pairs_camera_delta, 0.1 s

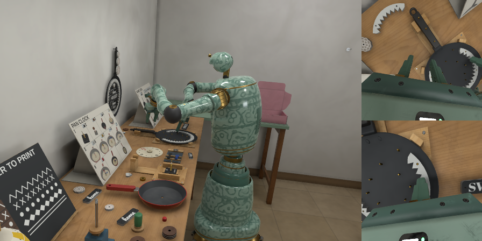R -22 63 1941, -38 88 29, 8 -28 96, 0. L -187 -3 1754, -26 81 53, 83 -9 55, 43. Base. Camera 631, 8 -96 -28

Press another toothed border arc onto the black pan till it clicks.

R: position x=-3 y=+10 z=+4 rotation rx=+0.0 ry=+0.1 rz=-0.2 | L: position x=-1 y=+1 z=+0 rotation rx=+0.0 ry=+0.0 rz=-0.1 | base forward=+0 left=+0 turn_left=+0.0
